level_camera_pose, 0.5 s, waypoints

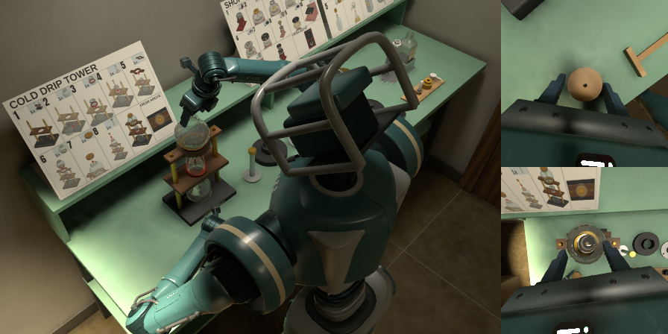R -160 873 1000, -32 92 23, 58 0 82, 66. L -82 1228 794, 5 95 32, 99 -1 -11, 68. Base. Camera 1244, 0 74 68, 100 0 0
R460718500468592523558500582066 L479807448505595532599499489068 B500500500

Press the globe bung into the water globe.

R460718500468592522558500582066 L479807449505595532599499489045
